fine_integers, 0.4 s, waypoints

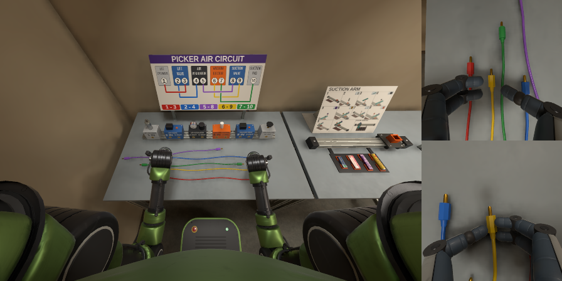R 428 -275 4, -2 -39 -92, -99 -12 7, 10, tips 0 -14 129, 12 13 131, -12 13 129. L 425 277 50, -2 39 -92, 99 -11 -7, 26, tips 0 22 130, 12 -21 131, -12 -21 131. Base. Head 0 56. Camera 102 0 773, 56 0 -83, 0 -100 0
42760,-27520,360,21098,-18469,3628,1033,0,-1448,12936,1151,1287,13121,-1152,1303,12941,42522,27723,5024,-21050,-18481,-3590,2632,0,2246,12959,1152,-2096,13086,-1151,-2096,13086,0,0,0,0,9711

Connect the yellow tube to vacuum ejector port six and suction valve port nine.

42778,-27555,153,21086,-18464,3621,0,0,-80,11968,1151,146,12480,-1151,439,12498,42565,27701,5023,-21046,-18480,-3603,2654,0,2268,12968,1151,-2124,13098,-1152,-2124,13098,3,-2,2,3,9711
